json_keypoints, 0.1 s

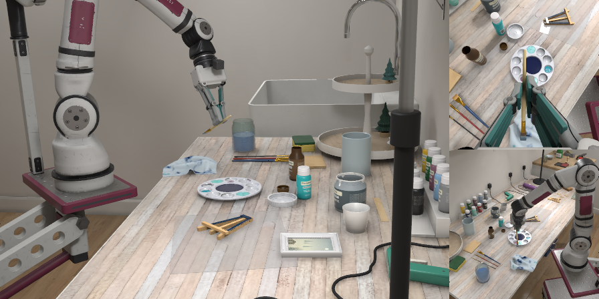R 665 -198 179, -5 -46 -89, -99 11 0, 6. Camera -220 -1530 532, 54 80 -27, 82 -57 -4
{"arm": {"points": [671.1, -142.9, 285.7, 677.6, -199.3, 179.1, 651.7, -196.5, 179.3]}}

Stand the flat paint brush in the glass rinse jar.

{"arm": {"points": [710.2, -104.1, 294.4, 719.6, -170.4, 194.2, 699.2, -170.1, 194.2]}}
